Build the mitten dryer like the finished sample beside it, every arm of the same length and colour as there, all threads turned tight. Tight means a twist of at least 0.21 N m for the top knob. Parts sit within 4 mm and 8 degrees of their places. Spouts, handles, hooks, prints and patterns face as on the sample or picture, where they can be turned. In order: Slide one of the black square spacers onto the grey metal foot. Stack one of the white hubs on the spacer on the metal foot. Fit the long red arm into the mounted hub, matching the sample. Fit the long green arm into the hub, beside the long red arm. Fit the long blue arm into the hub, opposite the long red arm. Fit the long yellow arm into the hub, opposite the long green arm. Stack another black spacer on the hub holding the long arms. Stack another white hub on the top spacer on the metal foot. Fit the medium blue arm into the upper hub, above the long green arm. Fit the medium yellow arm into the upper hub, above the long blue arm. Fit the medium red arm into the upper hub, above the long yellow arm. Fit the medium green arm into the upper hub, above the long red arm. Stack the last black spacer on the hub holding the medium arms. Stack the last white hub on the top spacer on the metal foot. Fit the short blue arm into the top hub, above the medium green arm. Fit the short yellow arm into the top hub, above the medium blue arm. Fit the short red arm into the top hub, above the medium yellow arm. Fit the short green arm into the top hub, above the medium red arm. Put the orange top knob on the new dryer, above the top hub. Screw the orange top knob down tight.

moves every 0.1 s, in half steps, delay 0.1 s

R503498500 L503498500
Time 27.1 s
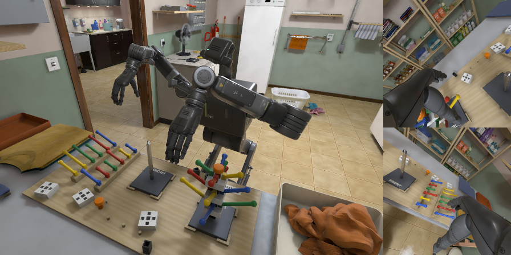C531 R428602483500600500447500415096t515488623i521606624m504606625r487607622l472604602e447570581 L493600383500600500552500585096t515512623i521394624m504394625r487393622l472396602e579580392

L503490500
L503476500
L503456503
L503436503
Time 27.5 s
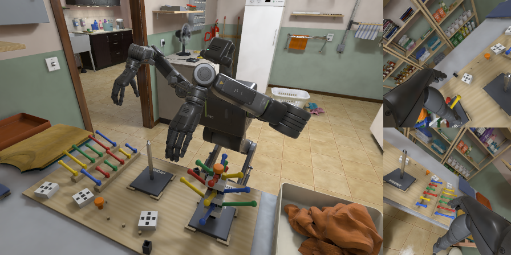C531 R428602483500600500447500415096t515488623i521606624m504606625r487607622l472604602e447570581 L493598382500600500552500585096t515512623i521394624m504394625r487393622l472396602e579580392

L503434503
L503448500
L503470500
L503486500
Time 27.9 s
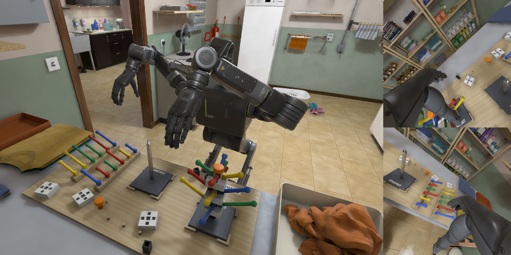C531 R428602483500600500447500415096t515488623i521606624m504606625r487607622l472604602e447570581 L493586383500600500552500585096t515512623i521394624m504394625r487393622l472396602e576574395

hold
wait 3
L504498501
L506496499
L506496499
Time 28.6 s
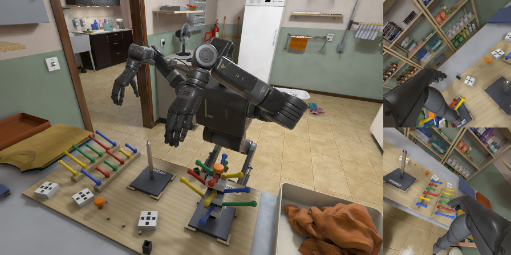C531 R428602483500600500447500415096t515488623i521606624m504606625r487607622l472604602e447570581 L493585383500600500552500585096t515512623i521394624m504394625r487393622l472396602e576573395

hold
hold
B500499501
B501496508
B502489519
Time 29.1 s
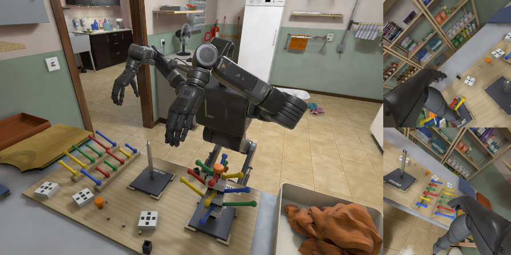C531 R428602483500600500448500415096t515488623i521606624m504606625r487607622l472604602e447570581 L493585383500600500552500585096t515512623i521394624m504394625r487393622l472396602e576573395

B504480533
B505473545
B507467556
B508462565
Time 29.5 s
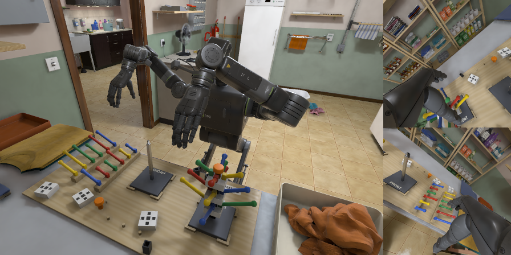C531 R424601475500600500455500411096t515488623i521606624m504606625r487607622l472604602e435570574 L498585380500600500545500589096t515512623i521394624m504394625r487393622l472396602e579573400

B510458572
B511455577
B511454578
B510455577
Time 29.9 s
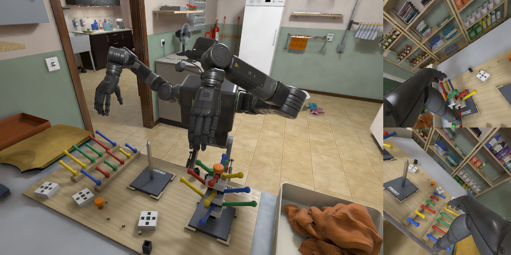C531 R416602455500600500474500403096t515488623i521606624m504606625r487607622l472604602e407570554 L508585378500600500526500597096t515512623i521394624m504394625r487393622l472396602e584573413

B510457575
B510459570
B509463562
B507469553
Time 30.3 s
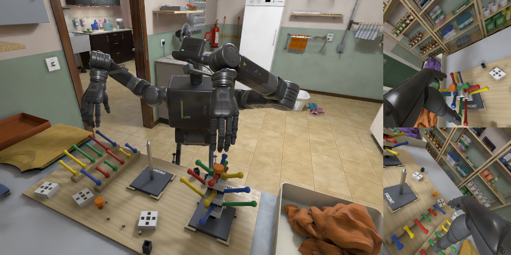C531 R413602432500600500496500400096t515488623i521606624m504606625r487607622l472604602e383569526 L520585377500600500504500600096t515512623i521394624m504394625r487393622l472396602e586573428

B505477541
B503484529
R506494505 B501491516
hold
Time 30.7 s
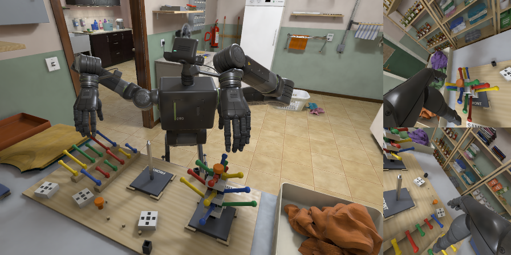C531 R414602418500600500509500400096t515488623i521606624m504606625r487607622l472604602e372569508 L527585376500600500491500600096t515512623i521394624m504394625r487393622l472396602e586573437

hold
hold
hold
hold
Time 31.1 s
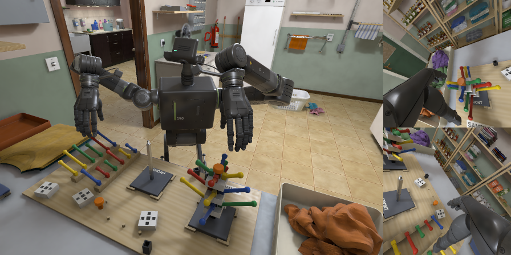C531 R415601418500600500510500400096t515488623i521606624m504606625r487607622l472604602e371569507 L528585377500600500490500600096t515512623i521394624m504394625r487393622l472396602e586573437

R500504500e494516492 L500506500e496520489
R503520500e485548477 L504522498e489560470
R504538498502500501500e478578467 L504542495503500500500e481596453
R503548497e480590465 L504552495e477608450
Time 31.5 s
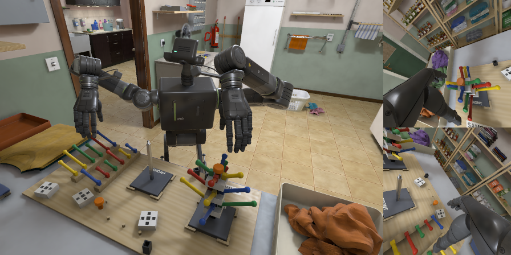C531 R414603418500600500510500400096t515488623i521606624m504606625r487607622l472604602e370573505 L527587377500600500490500600096t515512623i521394624m504394625r487393622l472396602e585578435

R501542498e485586472 L501546498e477596455
R502528504e491576477 L502528507e486564470
R502508510e494554482 L503506513497500500500e494526485
R502496510498500499500 L503490513
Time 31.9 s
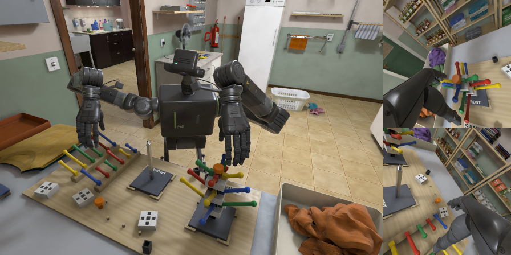C531 R414613417500600501509501400096t515488623i521606624m504606625r487607622l472604602e366591499 L527597376500600502490498600096t515512623i521394624m504394625r487393622l472396602e581597426

hold
hold
R503500500
hold
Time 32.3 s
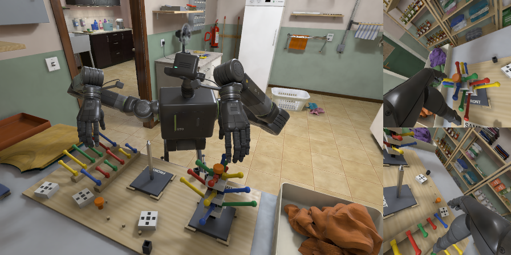C531 R414612418500600500509500400096t515488623i521606624m504606625r487607622l472604602e366595498 L528596378500600500490500600096t515512623i521394624m504394625r487393622l472396602e581597426

hold
Ri498500500m500487500r500495501
Ri496500500m500461491r500472499l501485506
Ri495500500m501443468r501440477l505454502 L502498501
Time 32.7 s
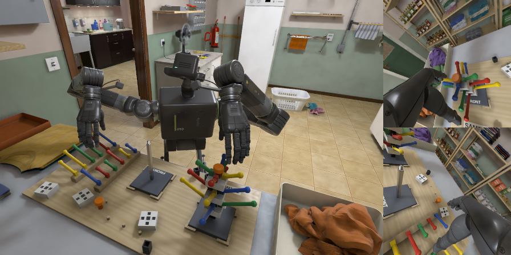C531 R414612417500600500509500400096t515488623i521606624m504604625r487606622l472604602e366594498 L528596377500600500490500600096t515512623i521394624m504394625r487393622l472396602e581598426

Rm502452453r502441452l507436478
Ri498500500m502476459r504465447l506451454
Rm501494478r502491466l504479458
Rl501499479
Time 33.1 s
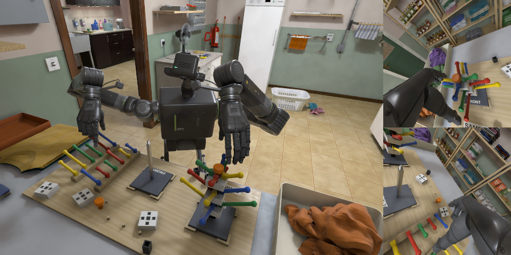C531 R414613417500600500509500400071t515488623i516604624m506544582r490540579l478540584e366594498 L528596377500600500490500600096t515512623i521394624m504394625r487393622l472396602e581598426

Rl500502493
Rm500500499r500500499
R500498500498500499500
R500500497498502493500l501500498
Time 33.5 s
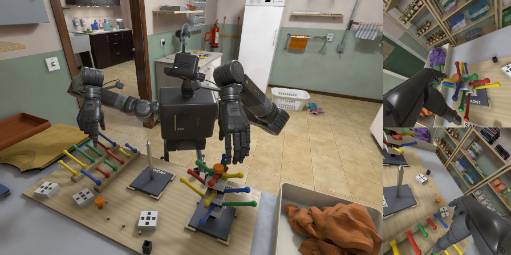C531 R414613417500600500509500400072t515488623i516605624m506544575r490540567l478539561e366594498 L528596377500600500490500600096t515512623i521394624m504394625r487393622l472396602e581598426

R499504492499504486500e487532487
R499506486498506480500e485546477
R504508480499506476500e484554469
R510510472499506473500e486560460
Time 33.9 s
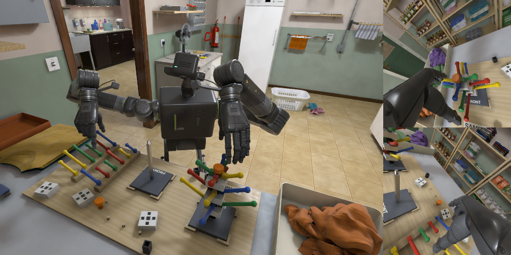C531 R414614415511599499506498400072t515488623i516605624m506544574r490540566l479539560e364600496 L527596377500600500490500600096t515512623i521394624m504394625r487393622l472396602e581597426

R520508467499504473500e489560447
R531506463500502474500e492558434
R543502460502498476500e499548426
R552500460502496478500e505540421
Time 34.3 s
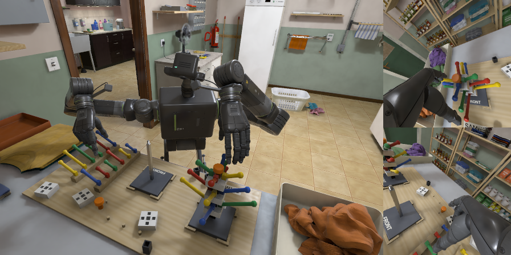C531 R419616408530595499504498400072t515488623i516605624m506544574r490540566l479539559e362612485 L527596377500600500490500600096t515512623i521394624m504394625r487393622l472396602e581597426

R559496460502496481500e511528421 Le501500498
R562490463503496487500e513512425
R562486468501494493500e517498429
R557486475501494496500e518496437
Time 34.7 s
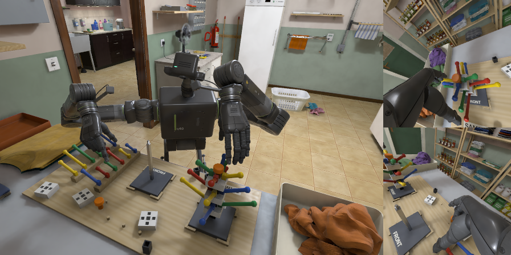C531 R432615399541591502507500400072t515488623i516605624m506544574r490540566l479539559e364618469 L528596377500600500490500600096t515512623i521394624m504394625r487393622l472396602e582597426

R548488483e517490452
R536488488500498500500e514488465
R524490493
R511496499
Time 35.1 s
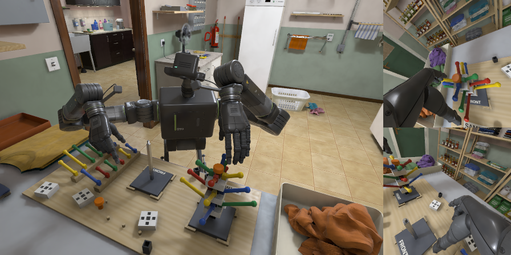C531 R440613395542591504510500400072t515488623i516605624m506544574r490540566l479539559e368616458 L528596377500600500490500600096t515512623i521394624m504394625r487393622l472396602e581597426

hold
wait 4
R503496503
R503496505
hold
